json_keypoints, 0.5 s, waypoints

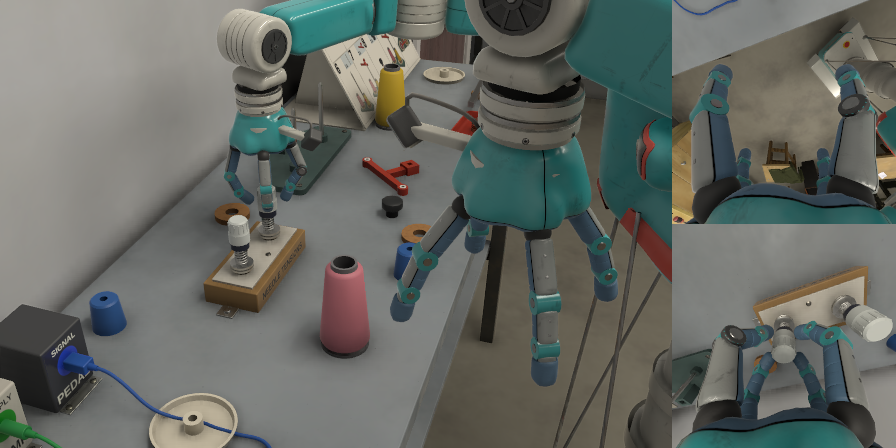R 595 -192 104, -1 0 -100, 100 -3 -1, 35, tips 0 -24 123, 24 0 123, 0 24 123, -23 0 123. L 445 304 284, 0 0 -100, 0 -100 0, 126, tips 0 73 123, 73 0 123, 0 -73 123, -73 0 123. Base. Camera 612 698 599, -11 -84 -52, -99 13 -1
{"right": {"points": [595.6, -191.5, 223.5, 567.3, -191.1, 103.7, 622.0, -192.5, 103.3], "thumb": [0.0, -24.2, 123.3], "index": [23.8, 0.0, 123.2], "middle": [0.0, 24.0, 123.3], "ring": [-23.4, 0.0, 122.7]}, "left": {"points": [444.8, 304.2, 403.8, 444.5, 231.1, 283.8, 444.6, 377.2, 283.8], "thumb": [0.0, 72.7, 123.1], "index": [72.8, 0.0, 123.1], "middle": [0.0, -72.8, 123.1], "ring": [-72.8, 0.0, 123.1]}, "base": [0.0, 0.0, 0.000]}

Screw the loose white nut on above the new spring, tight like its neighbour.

{"right": {"points": [595.2, -191.0, 223.7, 580.9, -215.5, 103.9, 608.8, -168.0, 103.5], "thumb": [0.0, -24.2, 123.0], "index": [23.8, 0.0, 122.9], "middle": [0.0, 24.1, 122.6], "ring": [-23.0, 0.0, 122.4]}, "left": {"points": [444.9, 304.1, 403.4, 444.6, 231.1, 283.4, 444.7, 377.2, 283.5]}, "base": [-0.1, 0.0, 0.000]}
